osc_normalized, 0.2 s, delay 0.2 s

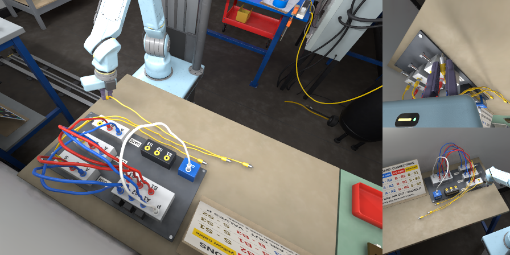R 484 50 103, 16 -8 -98, -85 49 -17, 12. Camera 833 500 665, -54 -17 -82, -43 90 9

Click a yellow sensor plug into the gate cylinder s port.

[0.055, -0.027, 0.048, 0.180, -0.077, -0.083, 0.80]
